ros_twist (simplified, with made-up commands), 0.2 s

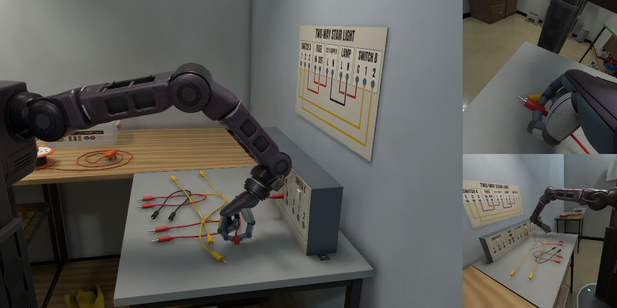R 36 -566 837, -37 -6 -93, -15 99 0, 2, tips 15 28 90, 15 47 91, 6 38 52, -8 34 48, -18 34 43. Base. Camera -723 -618 1309, 94 8 -32, 8 -100 0

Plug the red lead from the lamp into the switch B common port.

twist: {linear: {x: 0.001, y: 0.000, z: 0.009}, angular: {x: 0.00, y: 0.00, z: 0.00}}
gripper: {position: 0.000}
thumb: {thumb_x: 0.000, thumb_y: 0.000, thumb_z: 0.000}
index: {index_x: 0.000, index_y: 0.000, index_z: 0.000}
middle: {middle_x: 0.000, middle_y: 0.000, middle_z: 0.000}
ring: {ring_x: 0.000, ring_y: 0.000, ring_z: 0.000}
little: {little_x: 0.000, little_y: 0.000, little_z: 0.000}
cmd_vel: {linear: {x: 0.000, y: 0.000}, angular: {z: 0.00}}
